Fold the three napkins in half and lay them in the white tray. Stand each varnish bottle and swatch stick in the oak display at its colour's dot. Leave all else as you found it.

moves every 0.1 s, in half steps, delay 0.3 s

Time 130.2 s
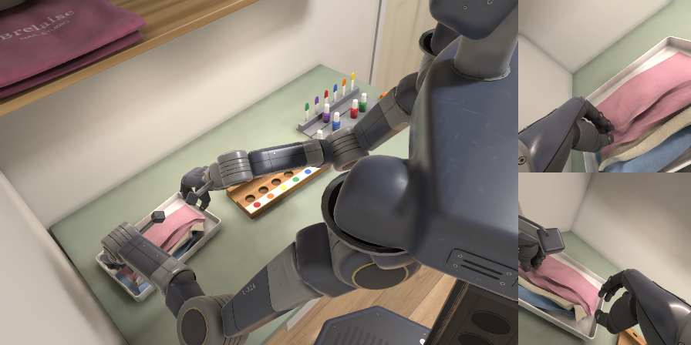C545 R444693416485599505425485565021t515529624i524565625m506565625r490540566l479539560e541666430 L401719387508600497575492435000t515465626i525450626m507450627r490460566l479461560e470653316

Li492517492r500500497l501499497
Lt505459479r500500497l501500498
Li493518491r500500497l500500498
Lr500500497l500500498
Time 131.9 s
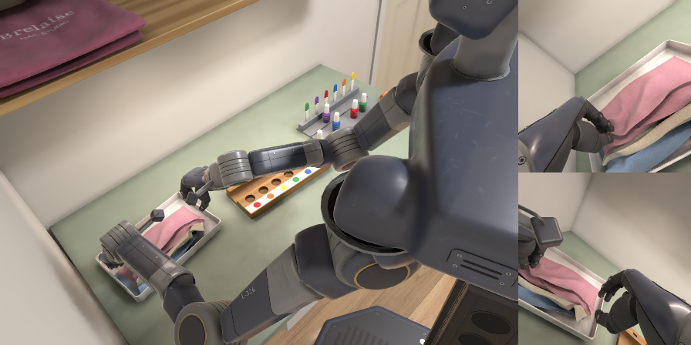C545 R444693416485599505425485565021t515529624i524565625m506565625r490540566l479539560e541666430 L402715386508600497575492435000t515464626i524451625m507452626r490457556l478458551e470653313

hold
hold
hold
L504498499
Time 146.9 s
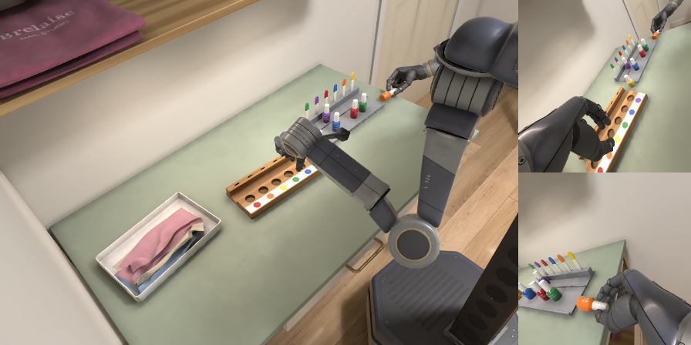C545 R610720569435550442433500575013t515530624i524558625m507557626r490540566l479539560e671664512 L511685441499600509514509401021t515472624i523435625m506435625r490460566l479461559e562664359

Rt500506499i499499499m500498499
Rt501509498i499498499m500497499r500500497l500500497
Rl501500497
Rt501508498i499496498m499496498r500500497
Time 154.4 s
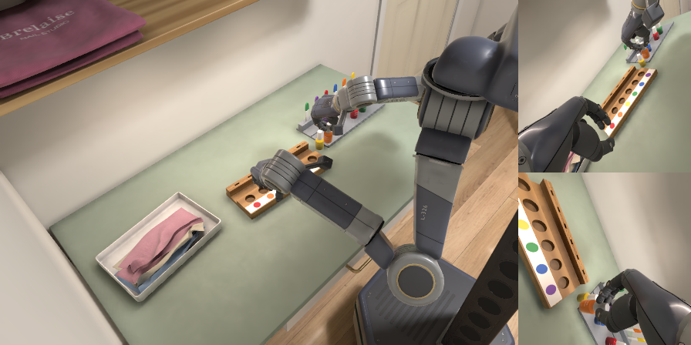C545 R537693487520592535414500550008t515532624i523552624m506557624r490543556l478541551e618667487 L496685416497600508526508404021t515472624i523435625m506435625r490460566l479461559e557664340

Rt499510497 B502535540
B502523527
Ri499499499 B501510512
hold
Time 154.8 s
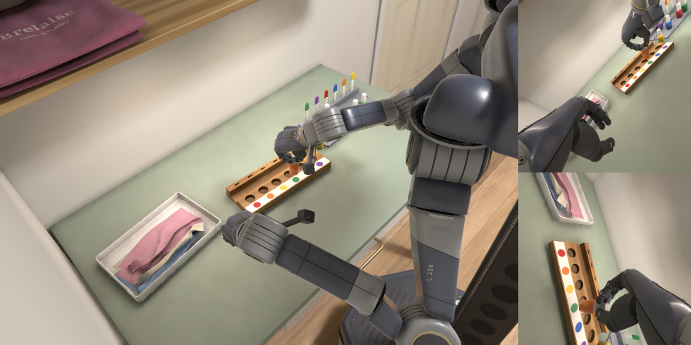C545 R506692450514591538406500533007t515532624i523551624m506558625r490543556l478541551e588668469 L479686372496600508544509411021t515472624i523435625m506435625r490460566l479461559e554664313

hold
hold
hold
hold
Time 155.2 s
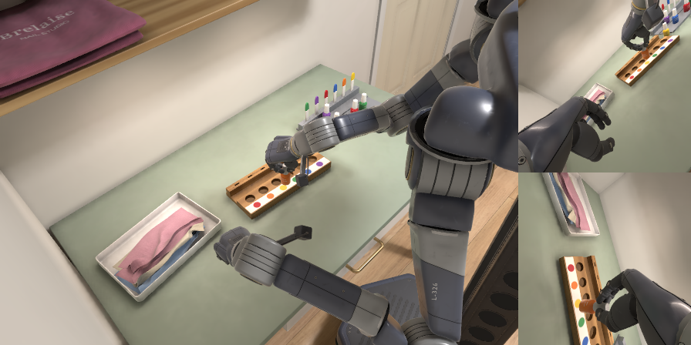C545 R502693444512591539405500530008t515532624i523552624m506558625r490543556l478541551e581668463 L478685366496600508547509412021t515472624i523435625m506435625r490460566l479461559e554664306

hold
hold
hold
R498500502
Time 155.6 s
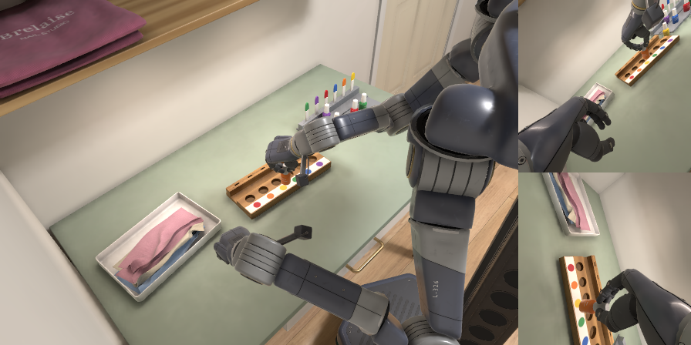C545 R502693443512591539405500530008t515532624i523552624m506558625r490543556l478541551e580667463 L478685365496600508547509412021t515472624i523435625m506435625r490460566l479461559e554664306

R490502500
R484502501498500500500
R479504502
R473504502498500500500
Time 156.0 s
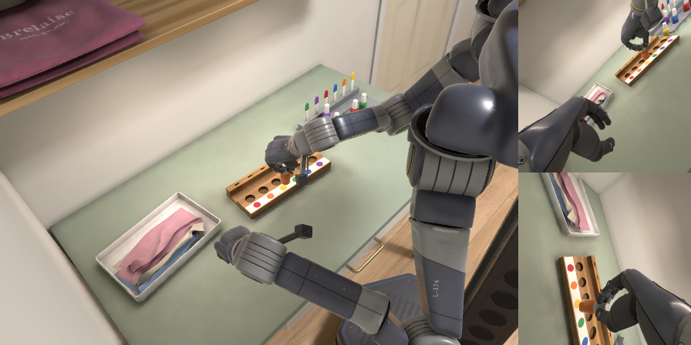C545 R501693444512591539405500530008t515532624i523552624m506558625r490543556l478541551e580667463 L478685365496600507547509412021t515472624i523435625m506435625r490460566l479461559e554664306

R467504503498500500500
R465506503
R465506503498500500500t499511497i500498500m499492496
R466508505t499512496i500497499m499491495
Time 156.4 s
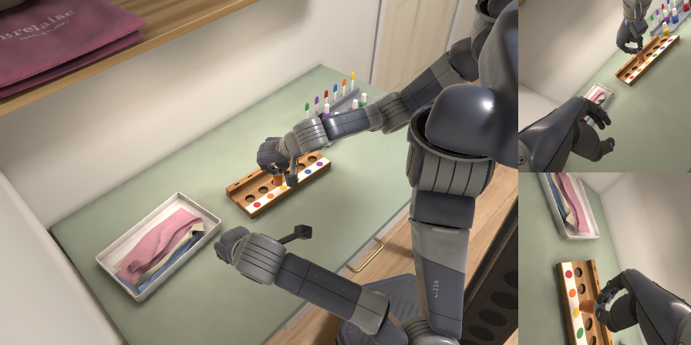C545 R495694444513592537405501530008t515532624i523552624m506558625r490543556l478541551e577665462 L478685365496600508547509412021t515472624i523435625m506435625r490460566l479461559e554664306

R471512504498500500500t499514496i499496499m499490495
R480516506498500500500t499512496i499498499m500491496
R489518506t499510497i500499500
R495516505m500492496
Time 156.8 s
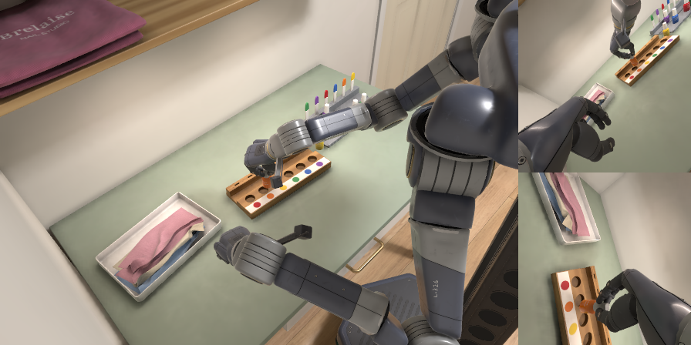C545 R487696445514592536405503530007t515532624i523551624m506557624r490543556l478541551e571661460 L478685365496600508547509412021t515472624i523435625m506435625r490460566l479461559e554664306

R499510504i500499500
R502506502
hold
R504498501
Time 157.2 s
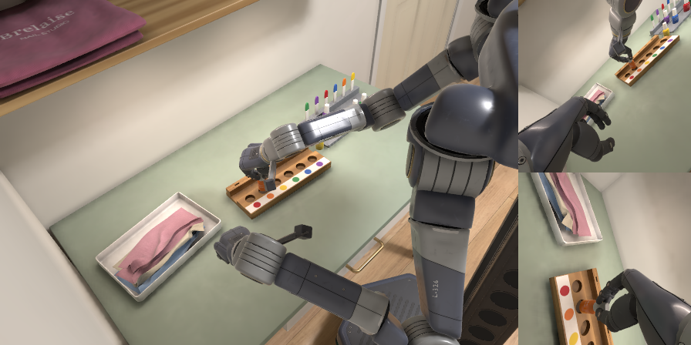C545 R484700446515592536405504530007t515532624i523551624m506558625r490543556l478541551e569660460 L478685365496600508547509412021t515472624i523435625m506435625r490460566l479461559e554664306

hold
hold
R504500501498500502500
R503500503496500501500
R503502503494500501500
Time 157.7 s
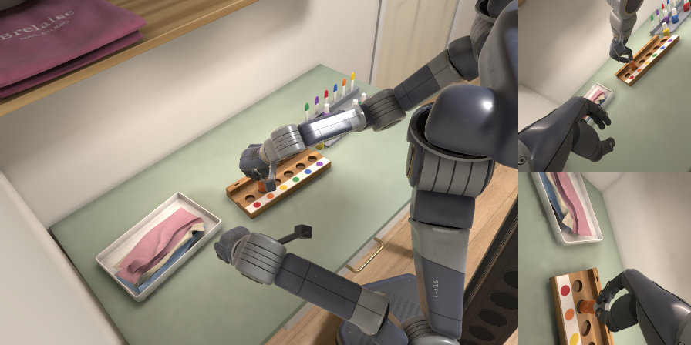C545 R484701446514592536405503530007t515532624i523551624m506558624r490543556l478541551e570661460 L478685365496600508547509412021t515472624i523435625m506435625r490460566l479461559e554664306

R505504503494500501500
R505506503496500501500
R503506503
R502506500
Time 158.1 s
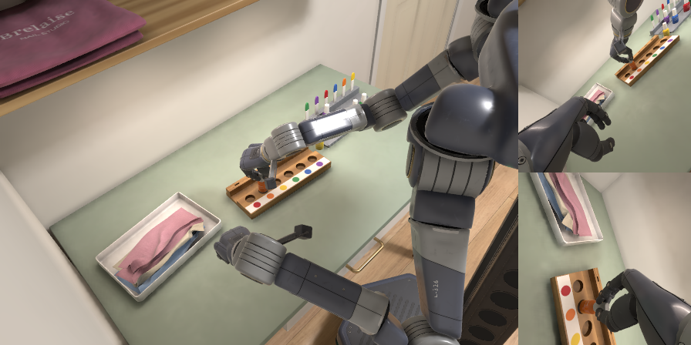C545 R484701446514594532405504530007t515532624i523551624m506558624r490543556l478541551e571661460 L478685365496600508547509412021t515472624i523435625m506435625r490460566l479461559e554664306

R502508500
R502508500
R502506500
R502506500
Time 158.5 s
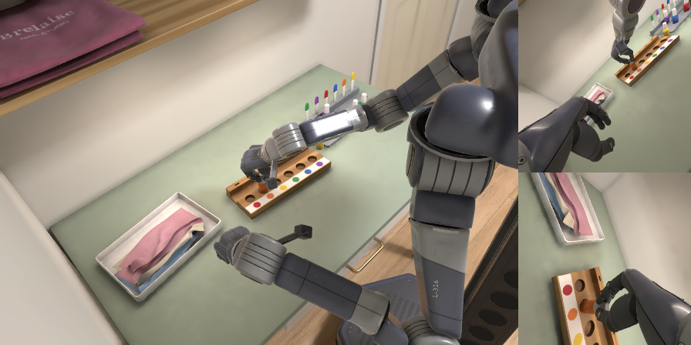C545 R485703446514594531405504530007t515532624i523551624m506558624r490543556l478541551e572662460 L478685365496600508547509412021t515472624i523435625m506435625r490460566l479461559e554664306

R502506500
hold
R504502501
hold
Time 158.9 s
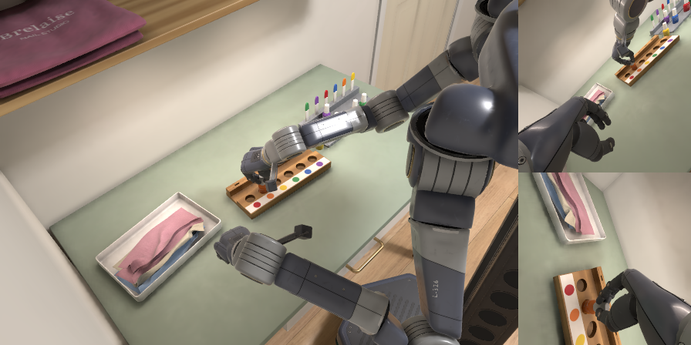C545 R485705446514594531405504530007t515532624i523551624m506558624r490543556l478541551e572662460 L478685365496600508547509412021t515472624i523435625m506435625r490460566l479461559e554664306

R502502500498500500500
Rt499512496i500499499m499491496
Rt499514496i499498499m499490496
R504502501t499511497m500492497
